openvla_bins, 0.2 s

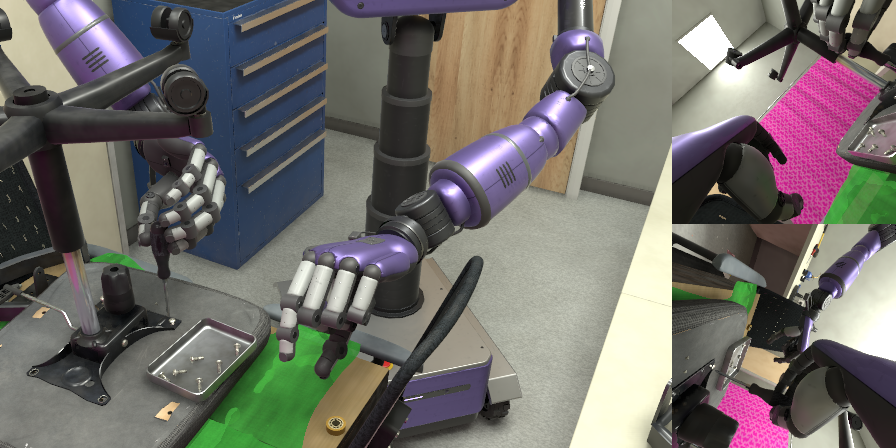R -299 22 1275, -22 67 -71, 97 10 -22, 26, tips 26 55 218, 37 107 219, 7 108 219, -21 102 213, -48 106 191. L -43 200 1134, -34 91 -24, 51 40 76, 45, tips 27 -33 218, 27 -132 220, 11 -76 130, -17 -70 116, -37 -68 104. Camera 1605, 2 -86 -52

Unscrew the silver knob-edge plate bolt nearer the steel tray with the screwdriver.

129 129 128 128 160 148 16 128 128 128 128 128 128 128 128 128 128 128 128 128 128 128 128 128 128 128 128 128 68 128 128 128 128 128 128 128 128 128 128 128 128 128 128 128
